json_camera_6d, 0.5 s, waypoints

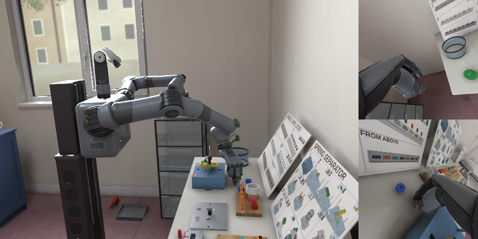R 248 263 1281, 4 98 22, 35 19 -92, 0, tips 17 39 123, 24 54 125, 6 58 125, -13 40 60. L 93 -2 1661, 5 97 22, -98 9 -20, 21, tips 17 -28 123, 25 -66 125, 6 -66 125, -13 -40 67. Base. Camera 573, -5 -98 -22
{"right": {"position": [0.248, 0.263, 1.281], "rotation": [0.938, -0.116, 0.328, 0.345, 0.189, -0.919], "gripper": 0.000, "thumb": [0.017, 0.039, 0.123], "index": [0.024, 0.054, 0.125], "middle": [0.006, 0.058, 0.125], "ring": [-0.013, 0.040, 0.060]}, "left": {"position": [0.093, -0.002, 1.661], "rotation": [0.216, 0.206, -0.954, -0.975, 0.095, -0.200], "gripper": 0.021, "thumb": [0.017, -0.028, 0.123], "index": [0.025, -0.066, 0.125], "middle": [0.006, -0.066, 0.125], "ring": [-0.013, -0.040, 0.067]}, "base": [0.000, 0.000, 0.000]}

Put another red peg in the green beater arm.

{"right": {"position": [0.224, 0.202, 1.273], "rotation": [0.822, -0.163, 0.546, 0.567, 0.135, -0.813], "gripper": 0.000, "thumb": [0.019, 0.056, 0.117], "index": [0.023, 0.045, 0.121], "middle": [0.006, 0.048, 0.120], "ring": [-0.013, 0.042, 0.056]}, "left": {"position": [0.093, -0.002, 1.661], "rotation": [0.216, 0.206, -0.954, -0.975, 0.095, -0.200], "gripper": 0.021, "thumb": [0.017, -0.028, 0.123], "index": [0.026, -0.066, 0.125], "middle": [0.006, -0.067, 0.125], "ring": [-0.013, -0.040, 0.067]}, "base": [0.000, 0.000, 0.000]}
